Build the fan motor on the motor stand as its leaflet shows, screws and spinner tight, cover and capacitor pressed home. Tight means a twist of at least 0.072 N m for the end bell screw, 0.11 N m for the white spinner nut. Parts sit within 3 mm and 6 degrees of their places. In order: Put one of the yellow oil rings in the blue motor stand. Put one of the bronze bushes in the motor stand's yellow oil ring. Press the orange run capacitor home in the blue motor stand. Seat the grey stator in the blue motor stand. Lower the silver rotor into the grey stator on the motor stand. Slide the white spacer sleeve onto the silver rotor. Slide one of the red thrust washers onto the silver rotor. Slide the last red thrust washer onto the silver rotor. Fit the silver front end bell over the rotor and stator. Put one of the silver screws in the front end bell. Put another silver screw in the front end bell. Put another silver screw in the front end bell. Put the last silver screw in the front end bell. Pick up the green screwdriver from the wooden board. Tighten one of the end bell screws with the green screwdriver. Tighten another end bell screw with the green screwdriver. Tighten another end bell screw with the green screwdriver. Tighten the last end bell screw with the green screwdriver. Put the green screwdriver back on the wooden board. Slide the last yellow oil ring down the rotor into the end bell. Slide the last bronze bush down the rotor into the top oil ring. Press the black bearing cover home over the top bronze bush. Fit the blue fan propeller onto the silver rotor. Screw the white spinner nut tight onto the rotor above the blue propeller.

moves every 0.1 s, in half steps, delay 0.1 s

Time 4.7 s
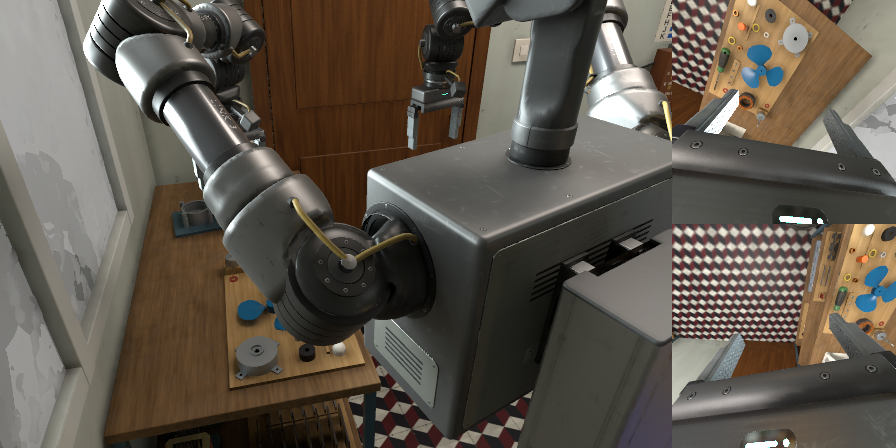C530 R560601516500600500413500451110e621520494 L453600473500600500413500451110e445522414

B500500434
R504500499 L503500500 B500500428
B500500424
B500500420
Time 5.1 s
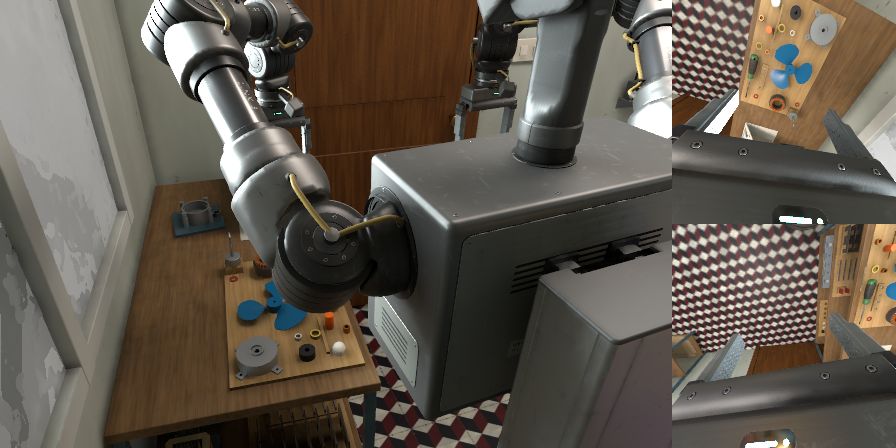C530 R590601514500600500405500470110e646520479 L476601493500600500405500470110e457522438

L503498500 B500500418
B500500416
B500500415
B500500416
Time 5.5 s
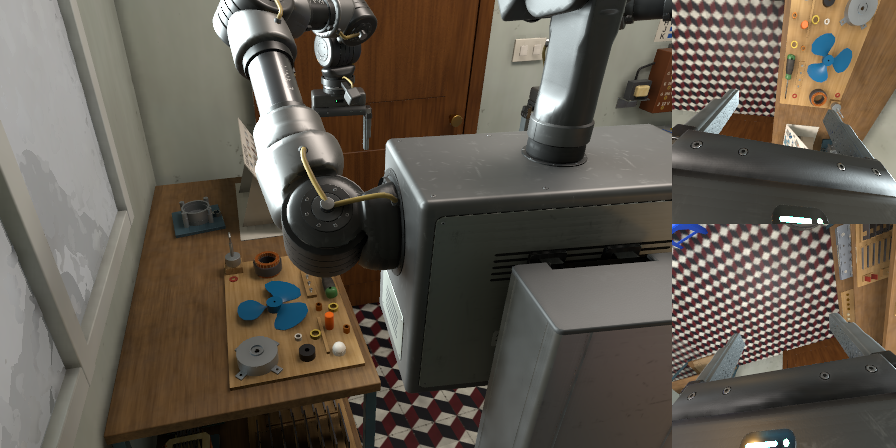C530 R625601503500600500400500494110e670520456 L509601511500600500400500494110e478522462

B500500417
B500500418
B500500421
B500500424
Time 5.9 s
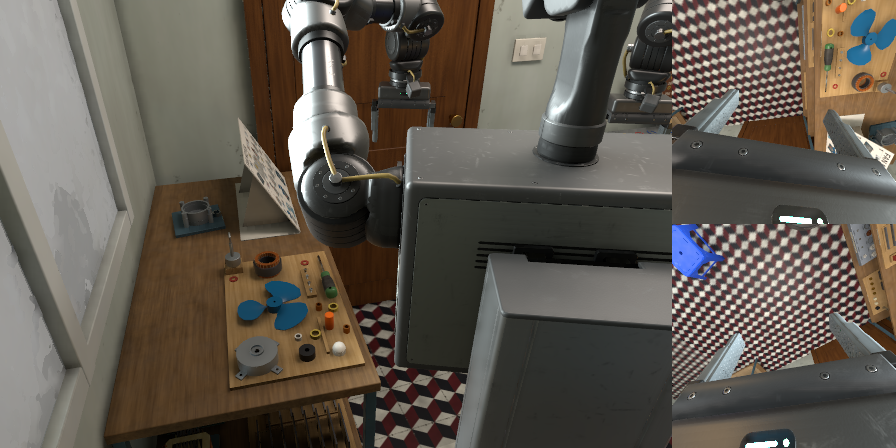C530 R656601485500600500402500518110e688520428 L545601520500600500402500518110e502522480

B500500428
B500500435
L497498500 B500500441
B500500447
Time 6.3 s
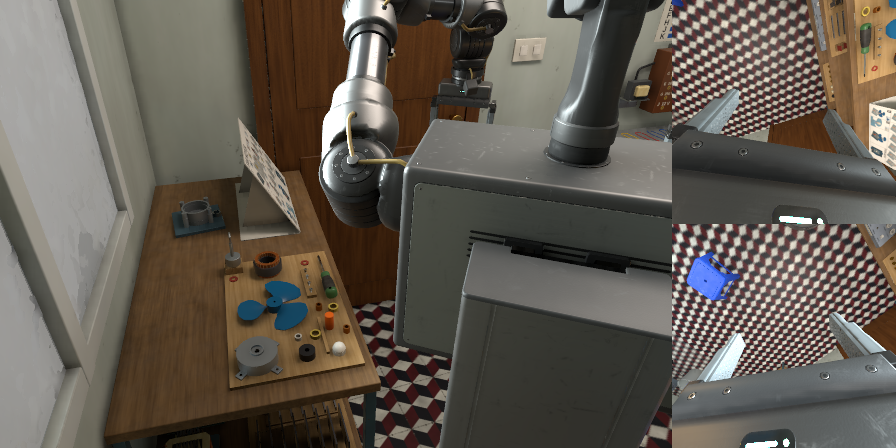C530 R678601463500600500408500538110e697520402 L577600520500600500408500538110e526522490

R496498501 L496500501 B500500454
B500500462
L497500500 B500500470
R499500501 B500500479
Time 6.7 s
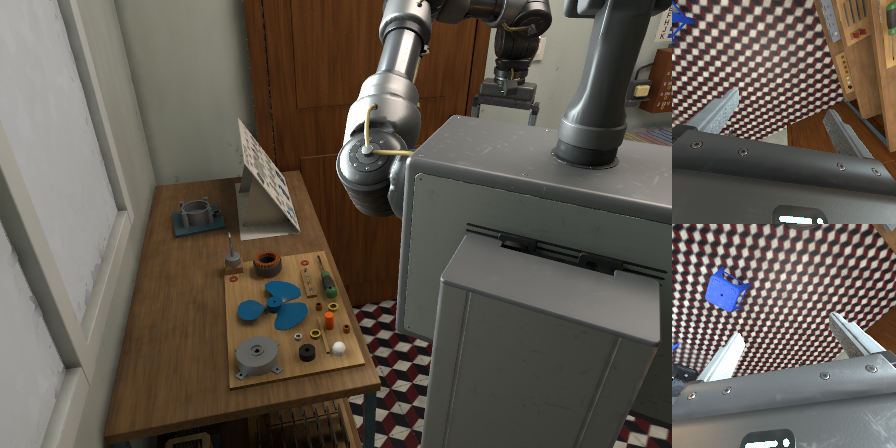C530 R689601448500600500413500550110e700520386 L596600518500600500413500550110e540522494

R497500503 L496500501 B500500487
hold
L496500501 B500500498
B500500498
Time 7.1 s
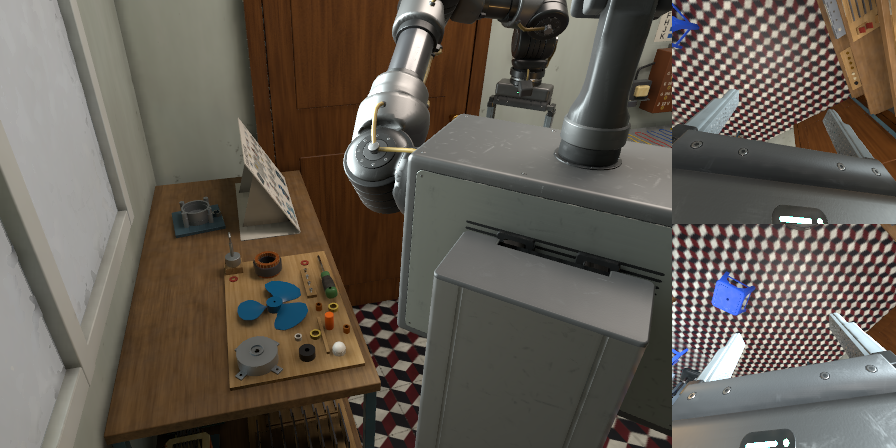C530 R691601444500600500415500553110e700520383 L601600516500600500415500553110e543522495

B500500496
B500500495
R501500499 B500500493
B500500491
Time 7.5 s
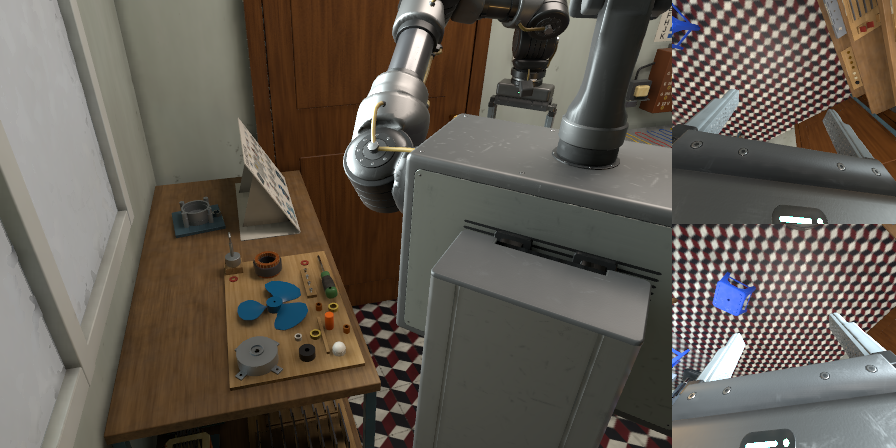C530 R692601442500600500416500554110e701520381 L602600516500600500416500554110e544522495

B500500490
B500500489
B500500488
B500500487
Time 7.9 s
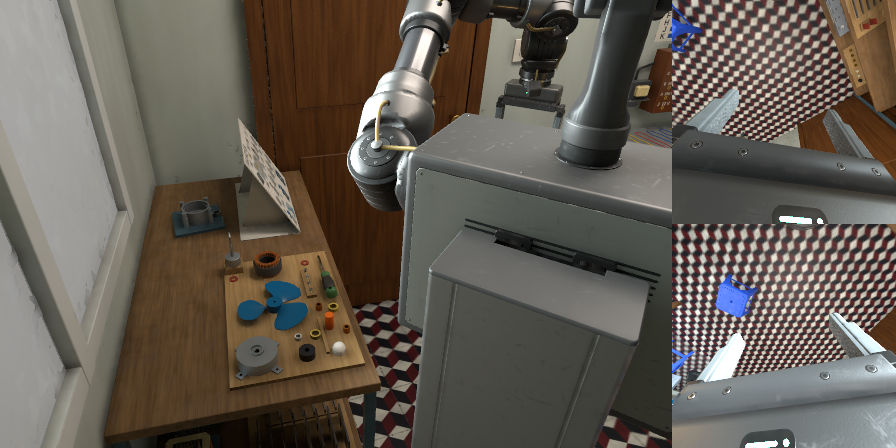C530 R694601439500600500417500556110e701520377 L607600515500600500417500556110e548522496

B500500485
B500500484
B500500484
B500500484
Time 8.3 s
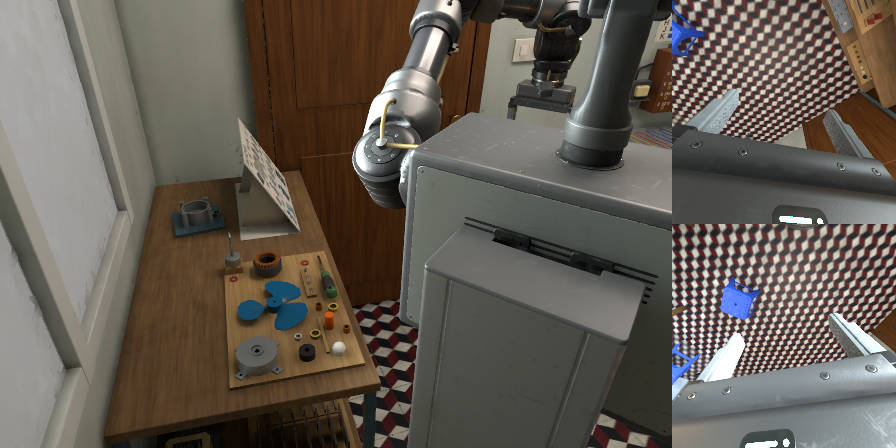C530 R697601433500600500420500560110e701520371 L613600513500600500420500560110e554522496

B500500483
B500500482
B500500481
B500500482
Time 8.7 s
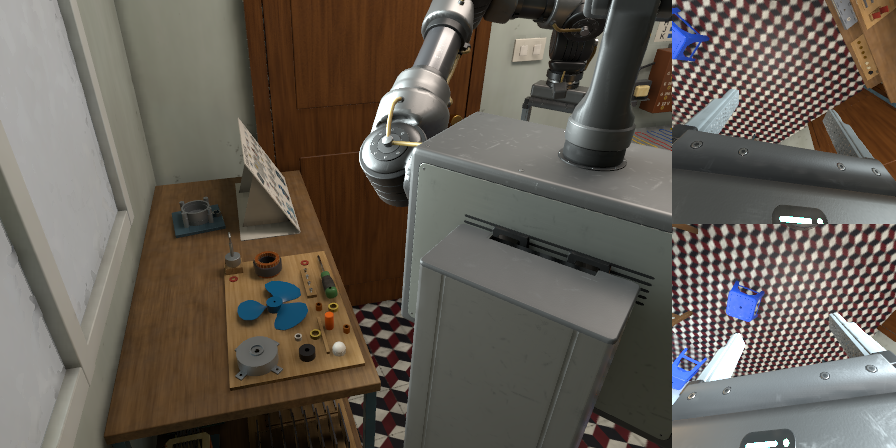C530 R700601426500600500423500564110e701520364 L620600510500600500423500564110e561522497

B500500482
B500500482
B500500482
B500500483
